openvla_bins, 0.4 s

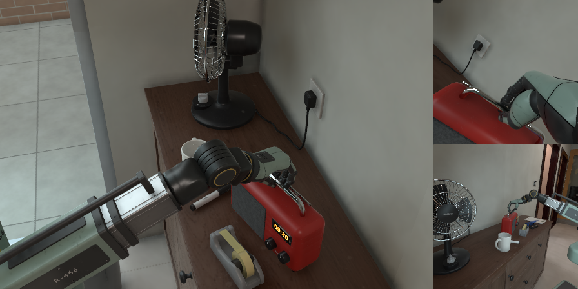R 132 84 1147, 28 60 75, 77 -61 21, 0, tips 16 41 123, 24 53 125, 5 51 124, -12 55 121. Camera 977, -1 -77 -64

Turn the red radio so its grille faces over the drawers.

128 126 127 128 128 128 1 128 128 130 128 127 128 128 129 129 128 127 128
